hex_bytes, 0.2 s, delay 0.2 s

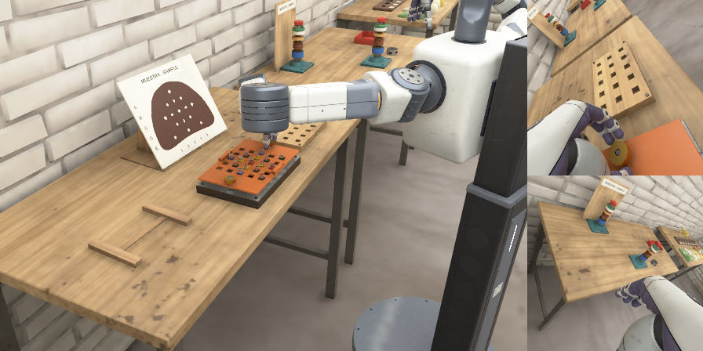R 513 398 1739, 0 100 0, -24 0 97, 96, tips 15 -12 123, 21 106 124, 4 106 125, -13 107 122, -28 104 102. L 19 663 1383, 0 100 -1, -26 -1 -96, 36, tips 15 -21 124, 24 -72 125, 6 -73 126, -10 -41 66, -22 -39 59. Base. Camera 726, 0 49 87, 100 0 0

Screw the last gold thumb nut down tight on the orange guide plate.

8008008008008008000008008008008008008008008008008008008008008008007FD8018047F77FF476A01800800800800800800800800800800800800800800800800800800
